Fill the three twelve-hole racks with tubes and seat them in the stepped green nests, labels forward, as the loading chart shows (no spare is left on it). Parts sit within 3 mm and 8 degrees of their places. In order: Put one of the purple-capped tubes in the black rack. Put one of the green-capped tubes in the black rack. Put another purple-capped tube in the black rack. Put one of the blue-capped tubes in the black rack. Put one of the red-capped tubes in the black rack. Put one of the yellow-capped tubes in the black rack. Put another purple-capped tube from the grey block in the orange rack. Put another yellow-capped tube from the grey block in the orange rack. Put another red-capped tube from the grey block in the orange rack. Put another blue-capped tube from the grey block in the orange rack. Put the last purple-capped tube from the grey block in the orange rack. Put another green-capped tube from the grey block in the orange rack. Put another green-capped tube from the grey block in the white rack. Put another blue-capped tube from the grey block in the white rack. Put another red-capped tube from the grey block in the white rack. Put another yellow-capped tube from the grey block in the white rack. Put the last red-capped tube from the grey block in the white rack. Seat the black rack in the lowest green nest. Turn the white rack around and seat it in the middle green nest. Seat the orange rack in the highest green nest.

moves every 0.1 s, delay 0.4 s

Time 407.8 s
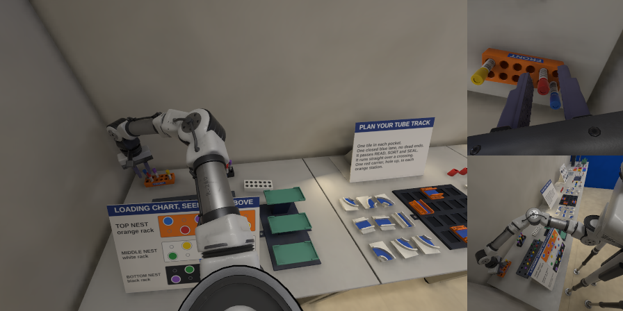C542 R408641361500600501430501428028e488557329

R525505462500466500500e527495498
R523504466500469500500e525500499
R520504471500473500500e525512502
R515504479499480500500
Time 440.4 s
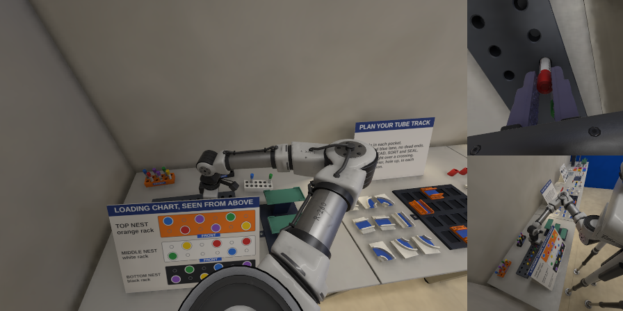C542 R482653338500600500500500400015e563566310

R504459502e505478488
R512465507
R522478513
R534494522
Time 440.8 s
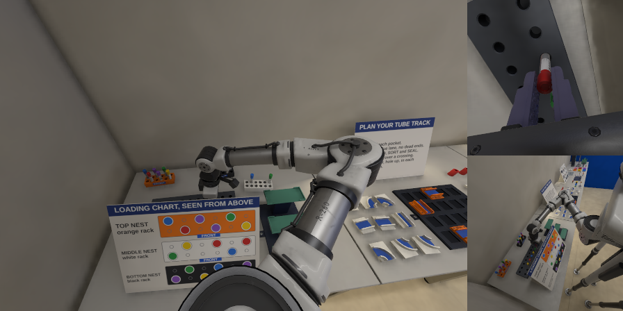C542 R482643338500600500500500400015e563561308

R544504529e518506482
R549510531e518508482
R550511531501500500500e516511484
R550511531e513512487
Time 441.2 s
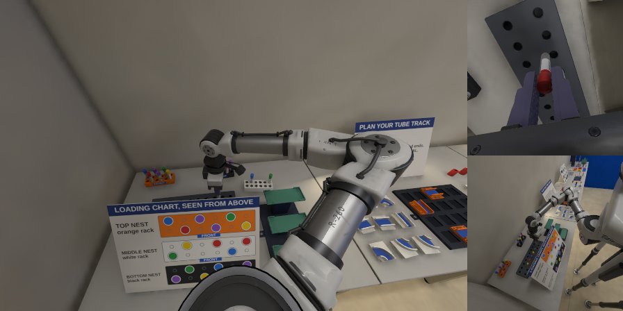C542 R490636343500600500500500400015e568558301

R549511531e510510490
R545510528e507510494
R539508525e505509496
R529507518e503507498
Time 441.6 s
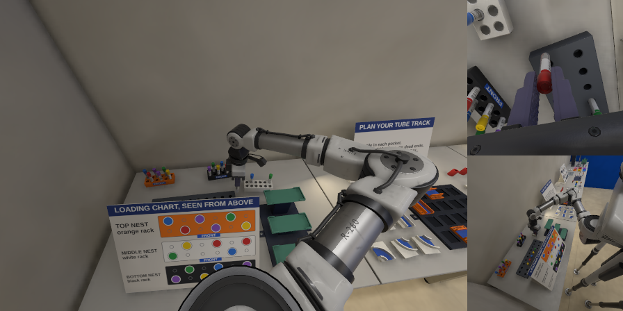C542 R513640357500600500500500400015e575562295

R519504512
R509501506
hold
hold
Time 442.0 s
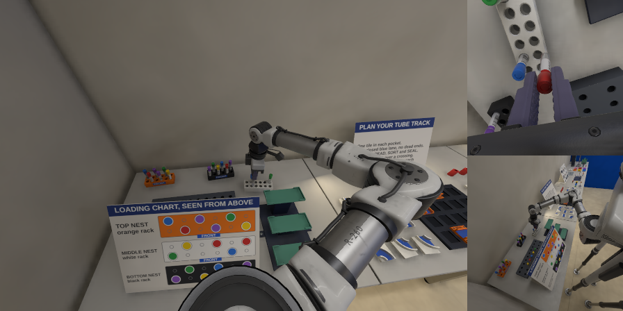C542 R527643366500600500500500400015e577566293

hold
R499504500
R498509500
R498514500
R499517500
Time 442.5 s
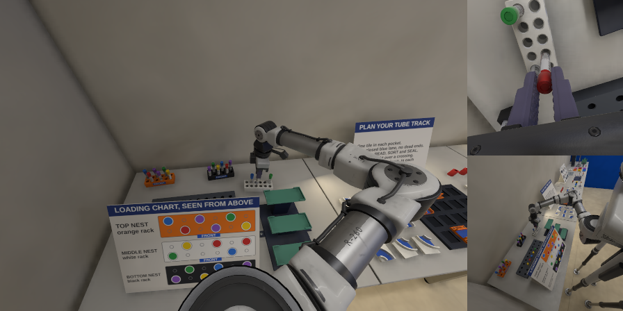C542 R529644367500600500500500400015e577567293

R500518500
R500517501e499507503
R500511501
R500505500500500500513
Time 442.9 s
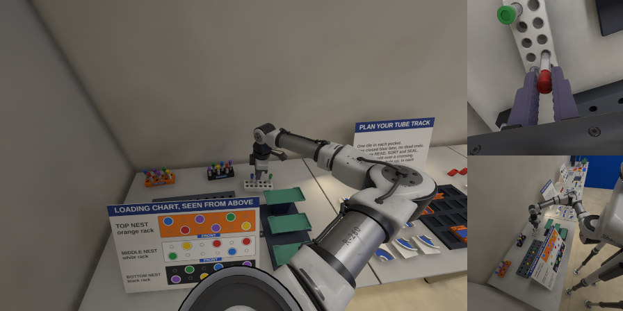C542 R529649367500600500500500400015e577570294

hold
R500502500
hold
hold
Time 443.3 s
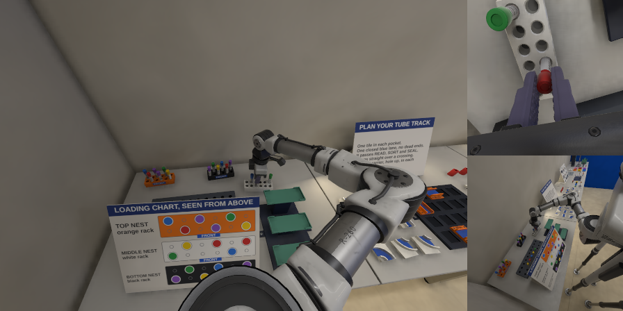C542 R529653368500600500500500400015e577572295

R500500500
R500498500
R500490500
R499481499
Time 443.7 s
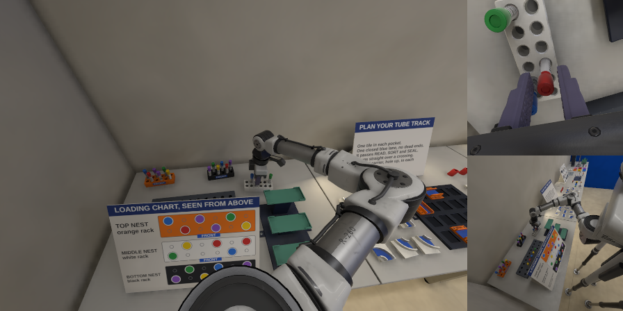C542 R529654368500600500500500400028e577572295

R496471497e500484496
R490467495e498480497
R477475489e496482500
R464488482e494489505
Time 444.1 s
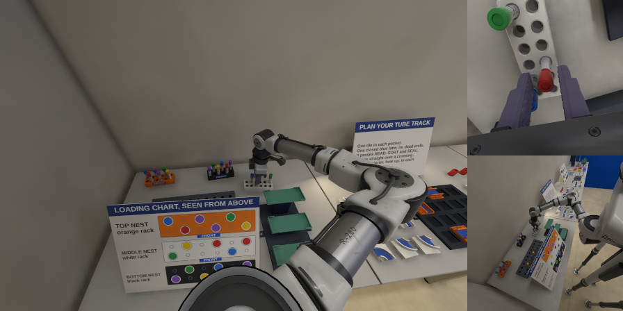C542 R529650367500600500500500400028e577570294

R455498478e492495510
R450503476e489496514
R448505474e486497517
R448506474e483498520
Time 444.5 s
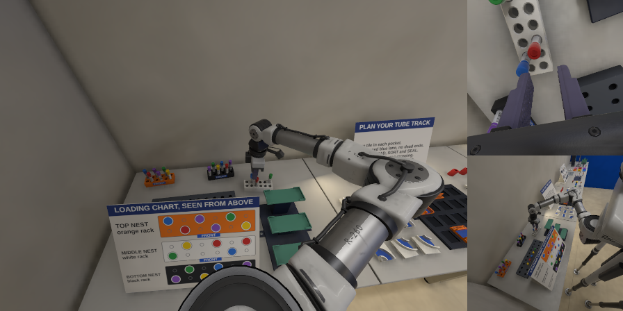C542 R520640363500600500500500400028e575564294

R448505474e479499523
R448505474e476500525
R448505474e474502526
R449506475e470503527
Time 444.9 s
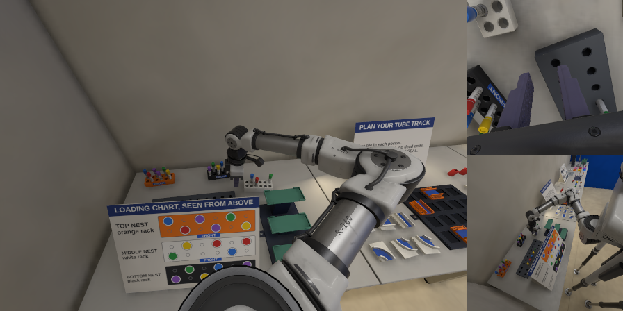C542 R496642352500600501500501400028e570562301

R453506477499500500500e472503525
R460504480e472502522
R471503485
R481502490
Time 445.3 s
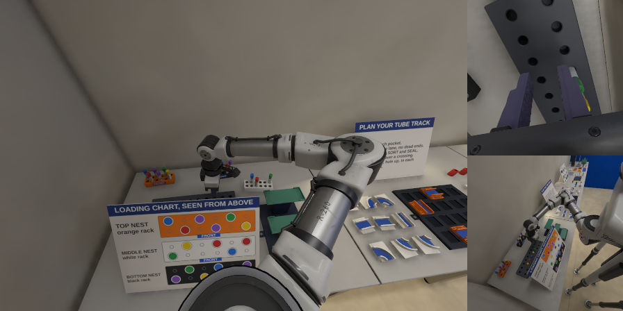C542 R478644342500600501500501400028e559562311

R490501495
hold
hold
hold
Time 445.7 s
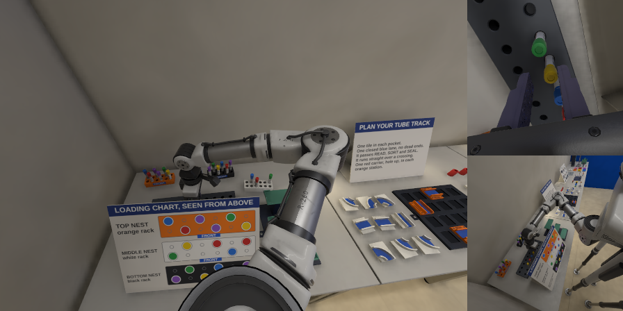C542 R464646335500600500499500400028e550563319

R501506501
R501512501
R500517501
R500517500
R500513500
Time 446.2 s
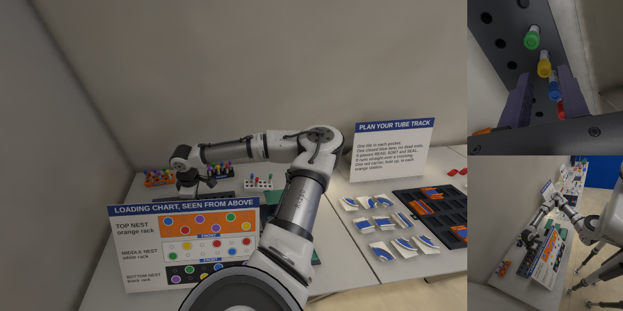C542 R464647335500600500500500400028e549564319

R500507500
R500503500
hold
hold
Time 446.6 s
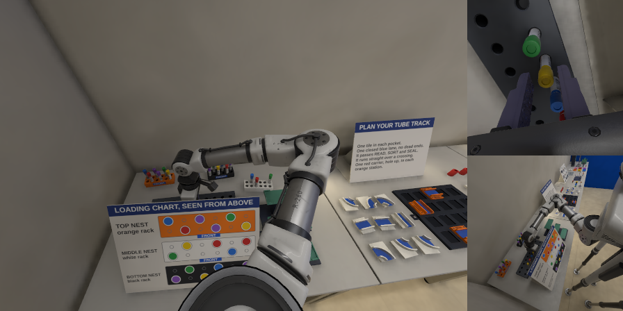C542 R464653336500600500500500400028e549568320

R500500500500500500483
hold
hold
hold
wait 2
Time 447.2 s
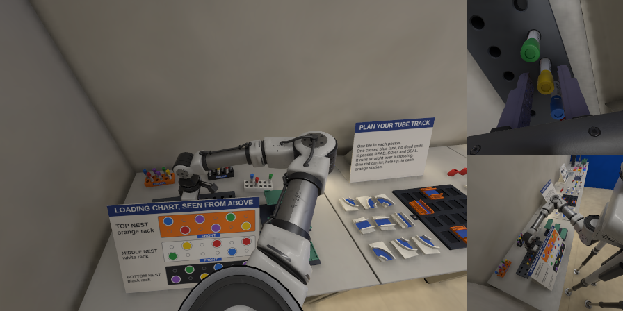C542 R464654336500600500500500400028e549568320

R500495500e499493499
R500485500
R501471500
R503457500
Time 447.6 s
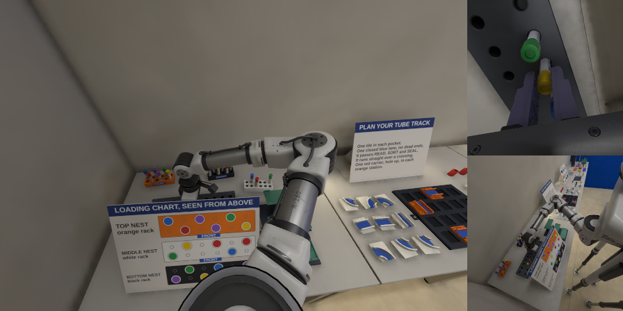C542 R464654336500600500500500400015e549568320

R507449500e509473486
R511449500500499500500e511472483
R519460501
R530477503
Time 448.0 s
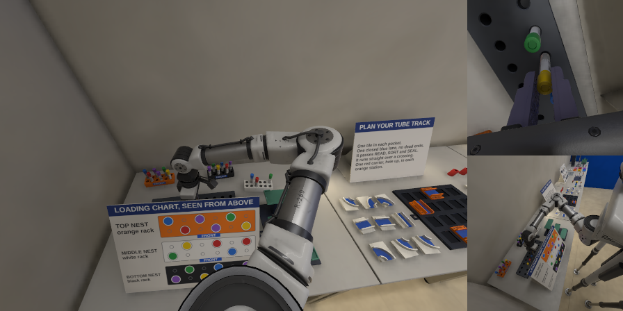C542 R464643336500600500499500400015e550562318

R542494506e531500473
R550506509e535505469
R555513512e535509467
R556515514e532512468
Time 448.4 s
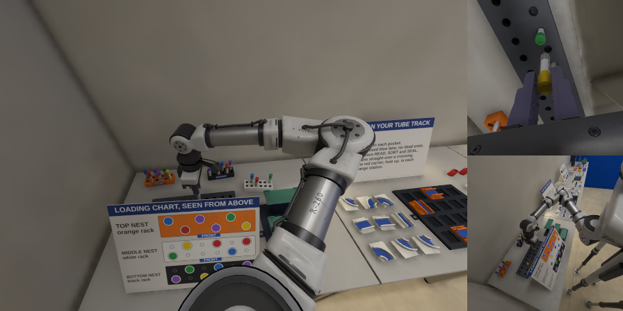C542 R472626336500600500500500400015e558554310

R555515518e528512470
R554515520e522512474
R553515523e518512478
R552514526e514512483
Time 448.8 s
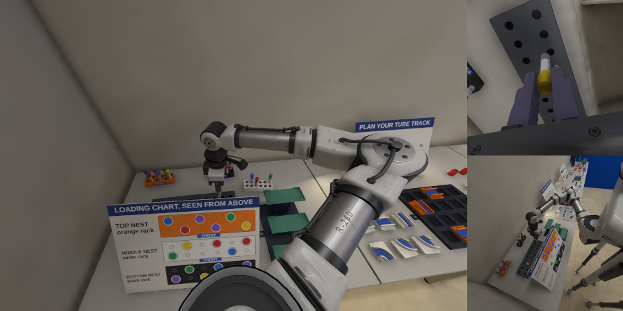C542 R494630341500600500500500400015e572557297

R550514529501500500500e510512488
R549515531e506512494
R545514531e503512499
R539512529e501510502
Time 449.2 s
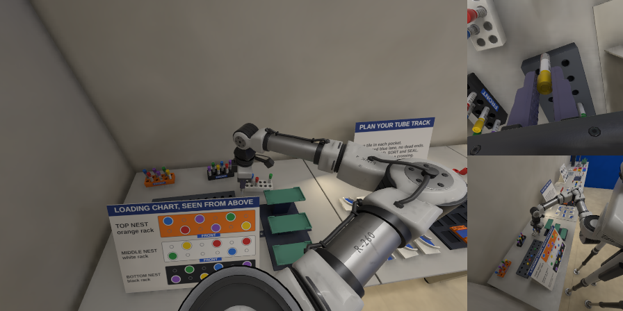C542 R518637351500600499500499400015e579563288

R529510524
R520507518
R511504512
R505501505
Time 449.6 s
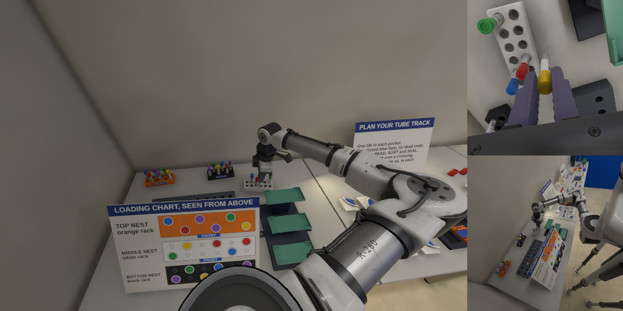C542 R536642364499600500500500400015e581568287

hold
hold
hold
R499504500
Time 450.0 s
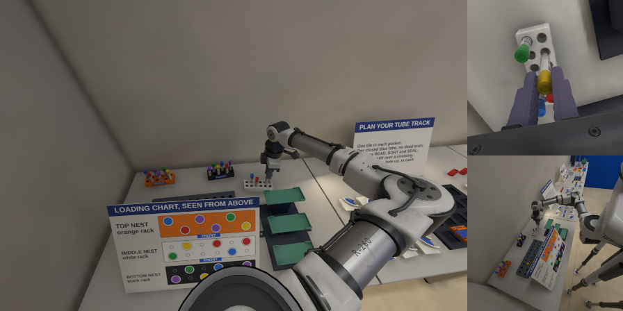C542 R540644368500600500500500400015e581570288

R498508500
R498513499
R499516499
R500518500
R500517500
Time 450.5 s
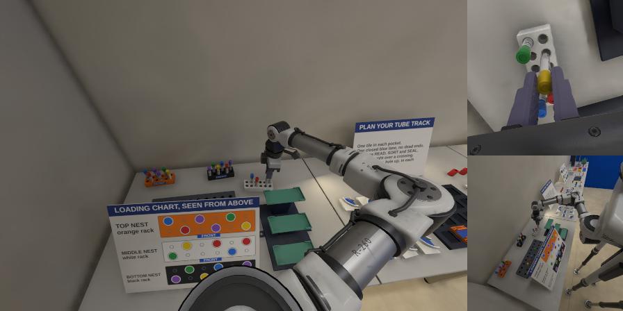C542 R540645368500600500500500400015e581571288

R500511500e500502500
R500506500500501500513
hold
R500500500500500500500
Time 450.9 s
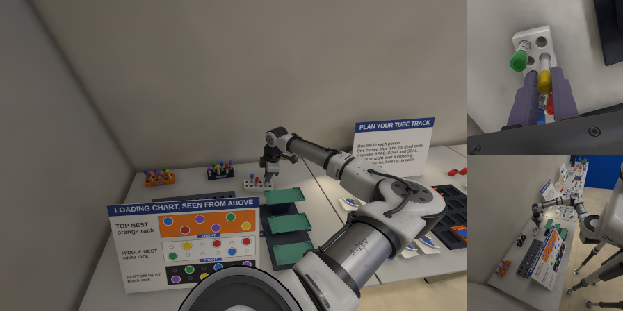C542 R540652367500600500501500400015e581575289

hold
hold
hold
R500498500
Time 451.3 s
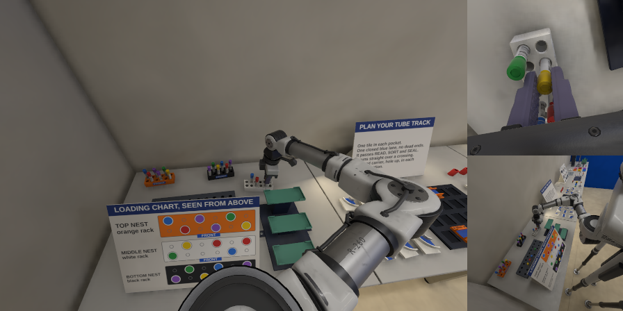C542 R540653367500600500500500400015e581575289

R500490500
R499480500
R495471498
R489467496e499481497
